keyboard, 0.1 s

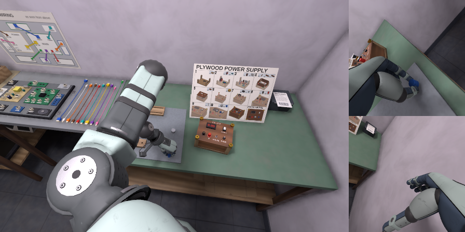R 521 214 -184, 0 100 0, 69 0 73, 81, tips 13 -10 103, 18 89 104, 3 90 105, -11 90 102. L -24 730 337, 0 100 -1, -99 0 12, 4, tips 13 -27 104, 14 -49 105, 6 -37 57, -9 -34 51. Base. Head 43 52. Camera 764, 0 79 62, 100 0 0

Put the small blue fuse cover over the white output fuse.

L> r19 x3
